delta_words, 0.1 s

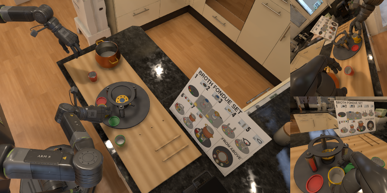R -208 999 564, 7 83 56, 99 0 -12, 42, tips 15 16 124, 23 73 125, 7 73 125, -10 43 56, -22 41 51. L -369 885 830, 5 100 -1, -89 5 46, 46, tips 15 -16 124, 24 -78 126, 7 -77 125, -10 -40 66, -22 -39 59. Base. Camera 1074, 0 84 54, 100 0 0

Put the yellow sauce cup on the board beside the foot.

R right 1 down 7 tipaway 0 close 15t501514498i499493499m500493498r500500500l501499501 L right 0 close 1t500500500i500500500m500500500r500500500l500500500 B500500500
